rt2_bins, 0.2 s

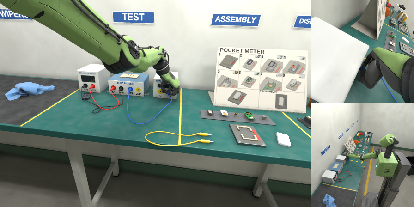R 572 -531 31, 21 17 -96, -15 -97 -21, 0, tips 17 37 106, 19 56 108, 7 45 63, -10 43 56. Base. Camera -217 -417 367, 90 -5 -44, -5 -100 3

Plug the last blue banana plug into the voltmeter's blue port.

0 131 128 129 130 128 128 255 128 128 128 128 128 128 128 128 128 128 128 128 128 128 128
